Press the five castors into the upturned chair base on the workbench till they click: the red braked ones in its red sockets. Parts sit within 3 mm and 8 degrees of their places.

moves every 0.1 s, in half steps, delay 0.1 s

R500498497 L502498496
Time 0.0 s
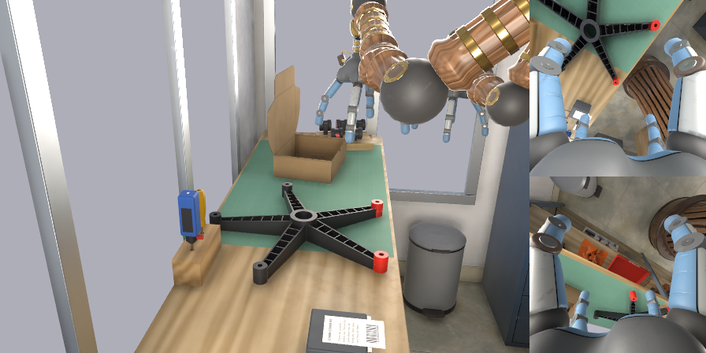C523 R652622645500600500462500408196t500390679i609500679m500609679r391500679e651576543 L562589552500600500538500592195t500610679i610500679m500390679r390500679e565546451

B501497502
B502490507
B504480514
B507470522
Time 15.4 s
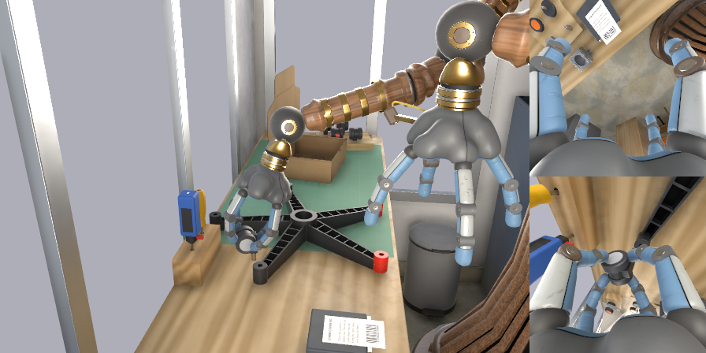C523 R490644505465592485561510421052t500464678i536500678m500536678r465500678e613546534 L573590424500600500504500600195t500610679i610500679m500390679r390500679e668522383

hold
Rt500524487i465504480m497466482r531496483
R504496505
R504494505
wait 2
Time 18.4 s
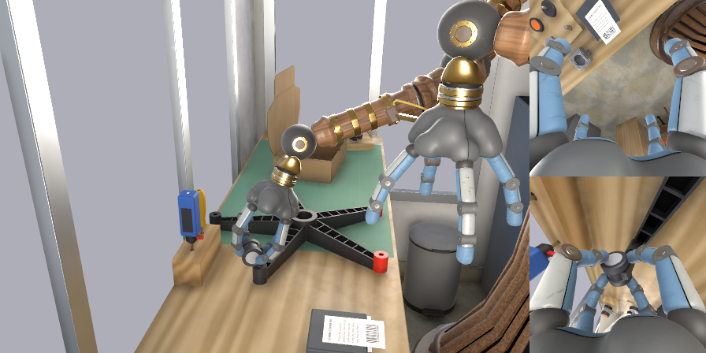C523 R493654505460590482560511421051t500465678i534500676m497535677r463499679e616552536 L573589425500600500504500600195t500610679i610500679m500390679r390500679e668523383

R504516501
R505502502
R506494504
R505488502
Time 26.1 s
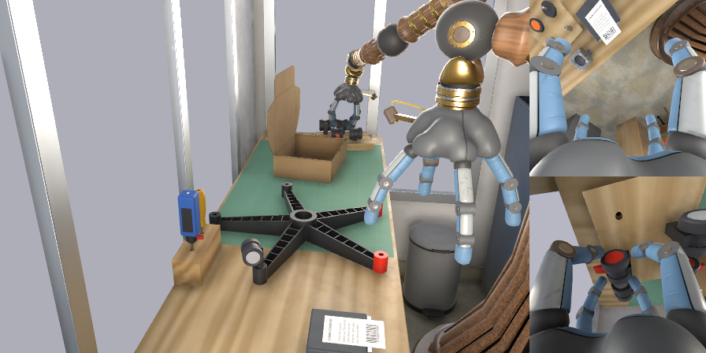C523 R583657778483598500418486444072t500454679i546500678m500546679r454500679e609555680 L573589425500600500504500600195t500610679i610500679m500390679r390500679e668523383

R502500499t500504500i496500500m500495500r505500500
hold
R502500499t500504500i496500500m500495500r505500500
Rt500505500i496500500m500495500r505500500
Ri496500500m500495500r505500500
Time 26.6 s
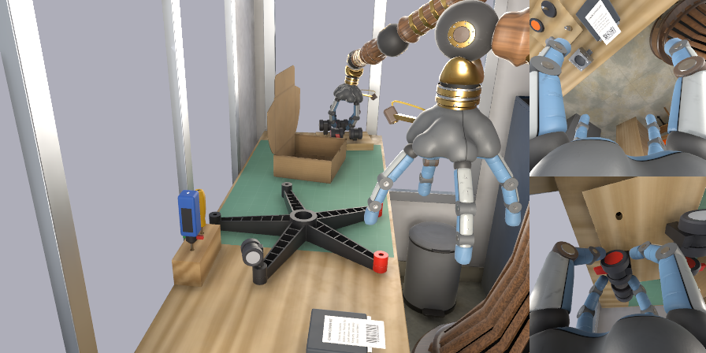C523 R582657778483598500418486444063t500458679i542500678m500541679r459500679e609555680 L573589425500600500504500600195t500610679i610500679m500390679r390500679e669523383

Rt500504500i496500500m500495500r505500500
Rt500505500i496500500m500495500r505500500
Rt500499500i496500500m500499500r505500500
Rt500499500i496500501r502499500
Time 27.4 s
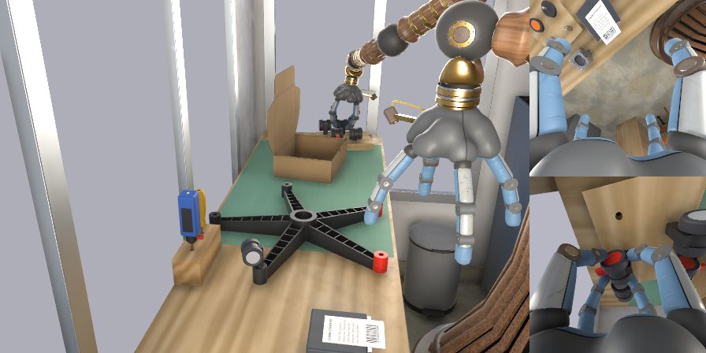C523 R583657778483598500418486444052t500463679i536499679m500535679r465501679e609555679 L573589425500600500504500600195t500610679i610500679m500390679r390500679e668523383

R501450497i466502481m500466481r535499480
R501428496t500524488m499466481r534498481
R501412480
R502410459e448494444
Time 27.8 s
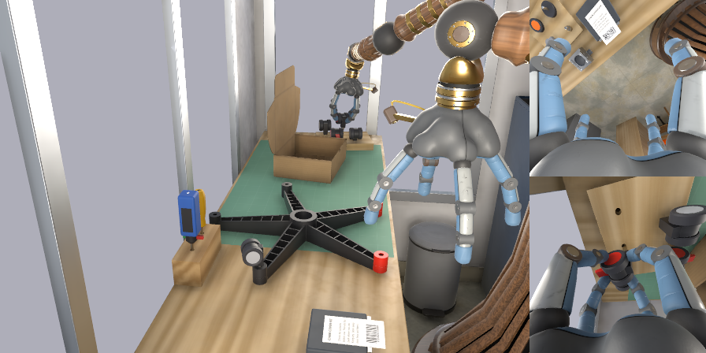C523 R583645777482598501418486444050t500464678i535499678m501534678r466501678e602553674 L573589425500600500504500600195t500610679i610500679m500390679r390500679e668523383

R504434428e446508422
R504462405e455526404
R504486392e466536393
R503496390e477538394
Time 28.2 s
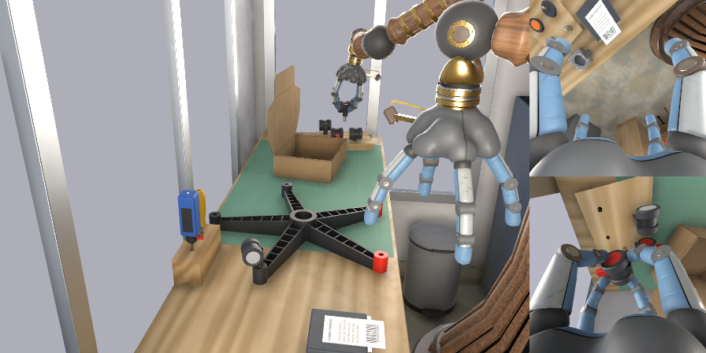C523 R583632761482598501418486444050t500464678i535499678m500534678r466501678e591557653 L573589425500600500504500600195t500610679i610500679m500390679r390500679e668523383

R505502390499500496500e485536393
R505502390i466504481r534497481e491532393
R505502390e496528395
R506502392497498499500e501526397
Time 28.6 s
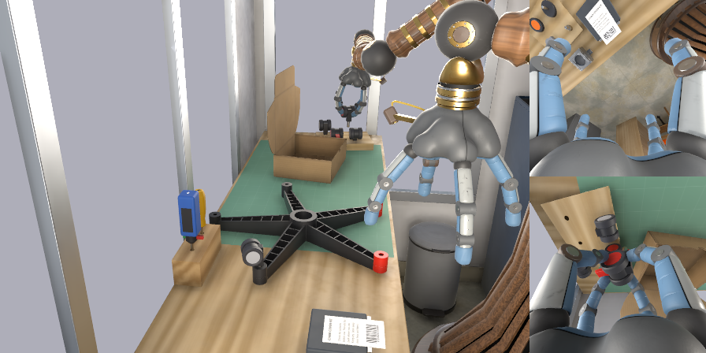C523 R583632737483599502418487444050t500464678i535499678m500534678r466501678e589565629 L573589424500600500504500600195t500610679i610500679m500390679r390500679e669522383

R503502390e505522396
R505502390e511518394
R505502390497500499500e515512395
R504502392e517508394
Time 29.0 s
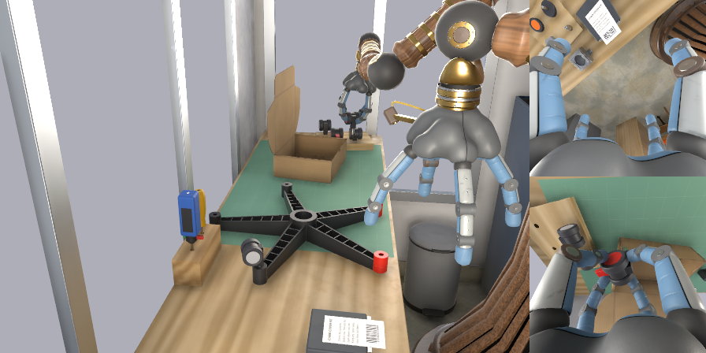C523 R584632713483599502418487444050t500464678i535499678m500534678r466501678e592569605 L573589424500600500504500600195t500610679i610500679m500390679r390500679e668522383

R504504392r534496481e520502395
R506504392e522496394
R504502392e523488394
R504502392499500496500e527482392
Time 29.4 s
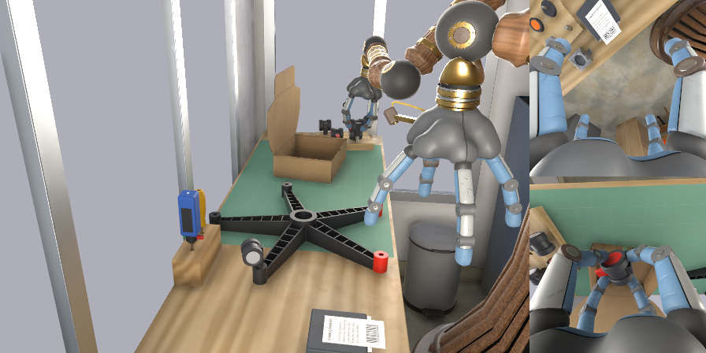C523 R585633689483599503418488444050t500464678i535499678m500534678r466501678e597569581 L573590424500600500504500600195t500610679i610500679m500390679r390500679e668523383

R504502392e530476394
R504502392e534472394
R504502392e539466395
R504502392t500525487i467505481e541458396
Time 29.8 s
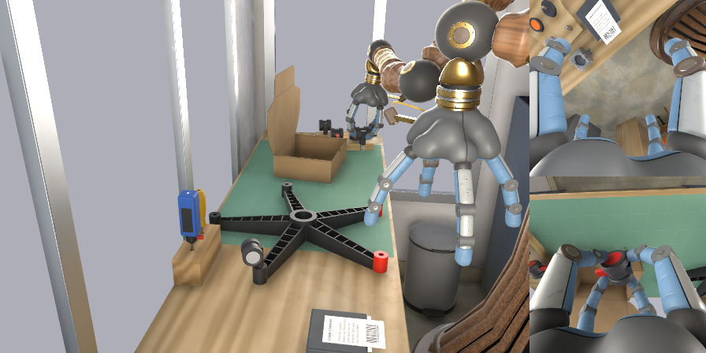C523 R585633665484599503418489444050t500464678i535499678m500534678r466501678e605563557 L573590424500600500504500600195t500610679i610500679m500390679r390500679e668523383

R504502392e546452398
R504500392e551450401
R504500392499500498500e557446405
R504500394e561442410
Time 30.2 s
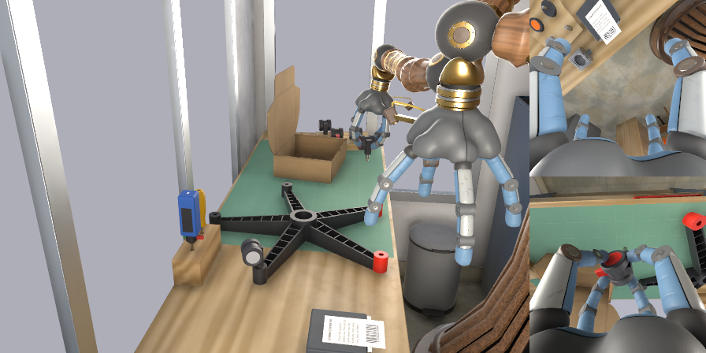C523 R585633641484599503418489444050t500464678i535500678m500534678r465501678e617552535 L573590424500600500504500600195t500610679i610500679m500390679r390500679e668523383

R504500394e565438415
R504500392499498498500e568434422
R504500392e570432428
R505500396i467505482m501466481r534495482e569432437
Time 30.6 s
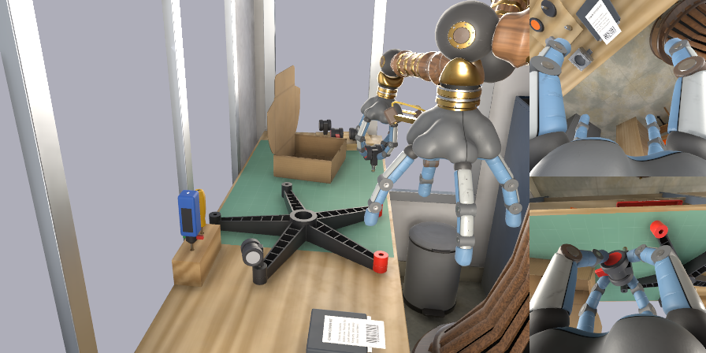C523 R586633617485599503418490443050t500464678i535500678m500534678r465501678e632538518 L573590424500600500504500600195t500610679i610500679m500390679r390500679e668522383

R505506407e563442450
R502512423e552454462
R503526450499500498500
R502538476
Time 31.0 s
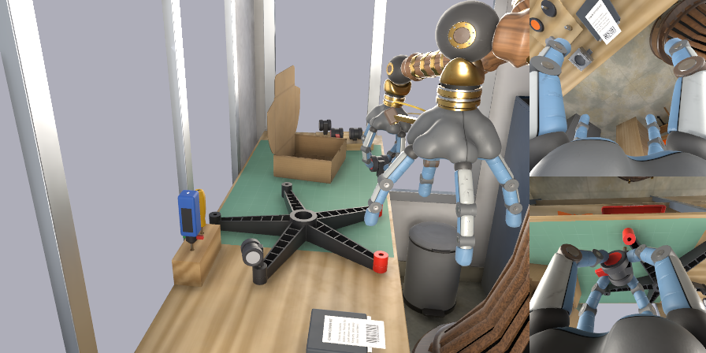C523 R586635598486599503418490443050t500464678i535500678m500534678r465501678e643530510 L573590424500600500504500600195t500610679i610500679m500390679r390500679e668522383

R501538496
R501528502
R503514501
R503506501
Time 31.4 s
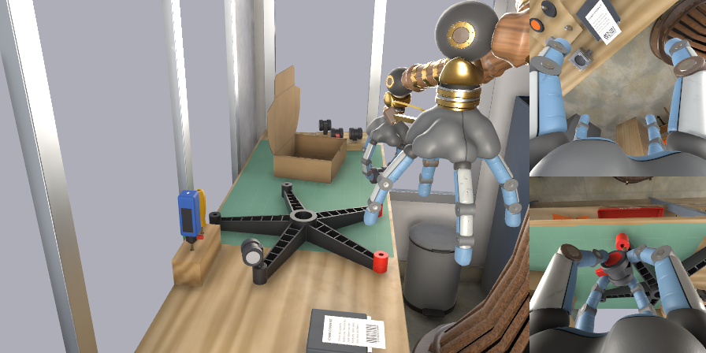C523 R586643596486599503418491443050t500464678i535500678m500534678r465501678e644533511 L572590424500600500504500600195t500610679i610500679m500390679r390500679e668522383

hold
hold
hold
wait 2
R503500503
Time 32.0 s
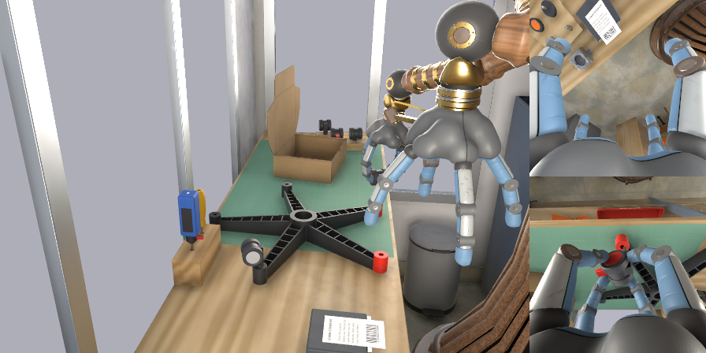C523 R586643596486599503418491443050t500464678i535500678m500534678r465501678e644533511 L573590424500600500504500600195t500610679i610500679m500390679r390500679e668522383

R504500505
hold
hold
hold
R499504504501500502500
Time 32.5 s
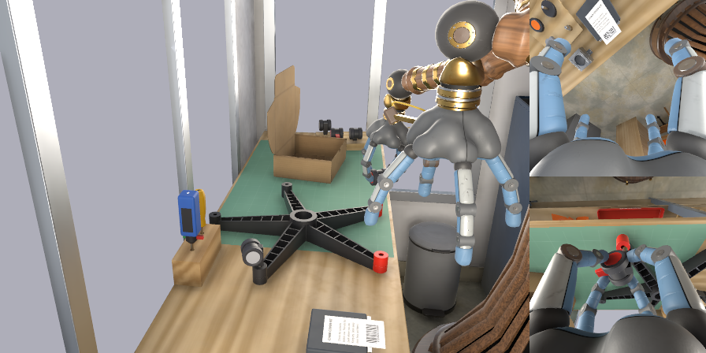C523 R586644596486599503418491443050t500464678i535500678m500534678r465501678e644534512 L573590424500600500504500600195t500610679i610500679m500390679r390500679e668522383

R498508507
R498510507501500502500
R498510507
R499510504501500502500
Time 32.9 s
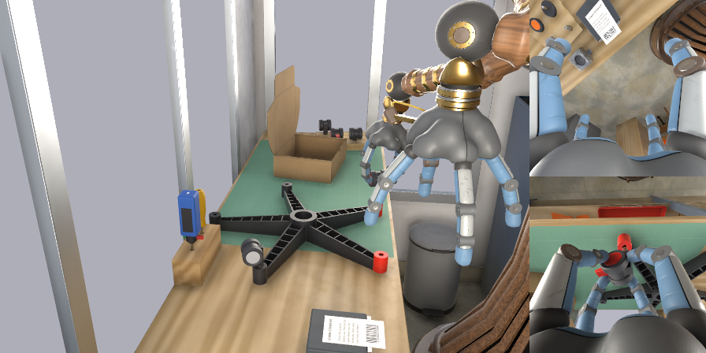C523 R586646598485599504418490443050t500464678i535500678m500534678r465501678e644536513 L573590424500600500504500600195t500610679i610500679m500390679r390500679e668522383

R501508502
R501508502
R501510502
R501514504e494502502
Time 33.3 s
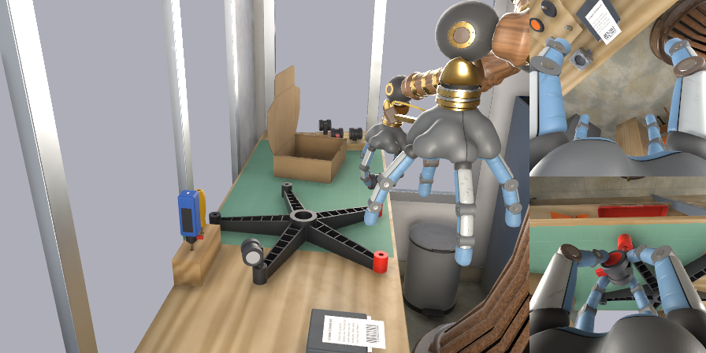C523 R585648598485599504418490443050t500464678i535500678m500534678r465501678e644537513 L573590424500600500504500600195t500610679i610500679m500390679r390500679e668522383

R503518503
R503518503i468506482m502466481
R503514503
hold
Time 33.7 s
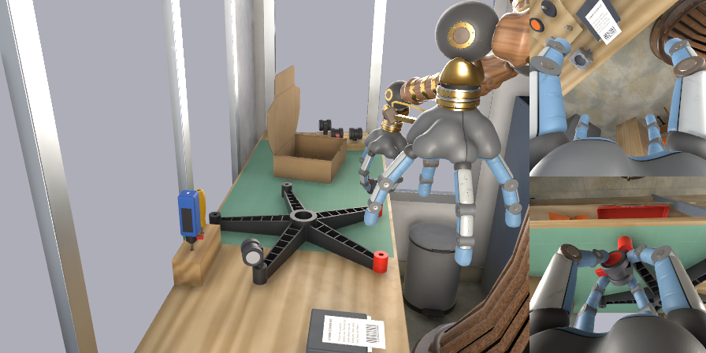C523 R585652598485599504418489443050t500464678i535500678m499534678r465501678e644539514 L573590424500600500504500600195t500610679i610500679m500390679r390500679e668523383

hold
R503500501
hold
R503502501
R503512501
